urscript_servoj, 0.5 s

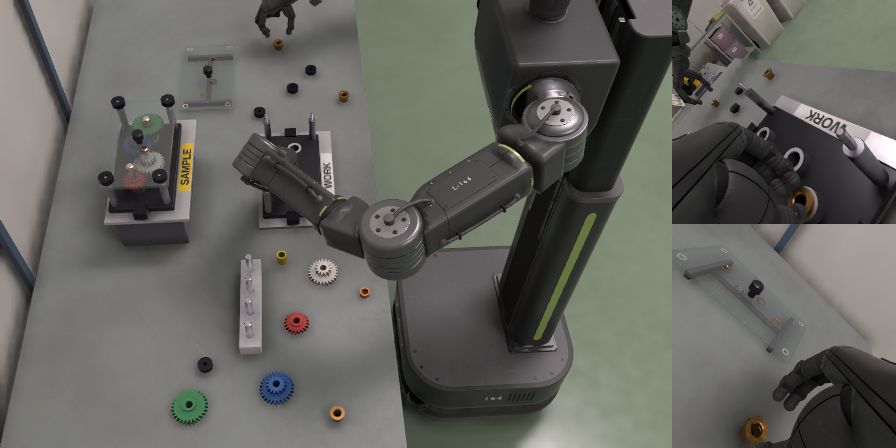R joints 105 79 -124 106 63 -40 41, 513 -398 52, 0 0 -100, 100 0 0, 35, tips 13 15 105, 20 63 106, 5 63 105, -9 33 56, -18 33 50. L joints 80 35 -92 86 116 -63 -65, 500 67 55, 0 0 -100, 27 96 0, 13, tips 12 -27 104, 20 -52 105, 6 -52 105, -9 -34 55, -18 -33 50. Torso joints 711. Base. Camera 457 1000 1173, -3 -60 -80, -100 5 0
servoj([1.8398, 1.3737, -2.1686, 1.8446, 1.0940, -0.6907, 0.7242]) # right
rq_move(143) # right
set_thumb([0.013, 0.015, 0.105]) # right
set_index([0.020, 0.063, 0.106]) # right
set_middle([0.005, 0.063, 0.105]) # right
set_ring([-0.009, 0.033, 0.056]) # right
set_little([-0.018, 0.033, 0.050]) # right
servoj([1.4024, 0.6188, -1.5979, 1.5049, 2.0203, -1.1006, -1.1322]) # left
rq_move(215) # left
set_thumb([0.012, -0.027, 0.104]) # left
set_index([0.020, -0.052, 0.105]) # left
set_middle([0.006, -0.052, 0.105]) # left
set_ring([-0.009, -0.034, 0.055]) # left
set_little([-0.018, -0.033, 0.050]) # left
set_torso([0.711])
set_base([0.000, 0.000, 0.0000])

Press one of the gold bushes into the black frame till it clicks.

servoj([1.7541, 1.3388, -2.1809, 1.8074, 1.0098, -0.6092, 0.8050]) # right
set_ring([-0.009, 0.034, 0.056]) # right
set_little([-0.018, 0.032, 0.050]) # right
servoj([1.4059, 0.6355, -1.6049, 1.5365, 1.9946, -1.0578, -1.0651]) # left
rq_move(255) # left
set_thumb([0.017, -0.060, 0.087]) # left
set_index([0.017, -0.034, 0.098]) # left
set_middle([0.004, -0.034, 0.096]) # left
set_ring([-0.009, -0.034, 0.052]) # left
set_little([-0.018, -0.033, 0.047]) # left
set_base([0.000, 0.000, -0.0002])
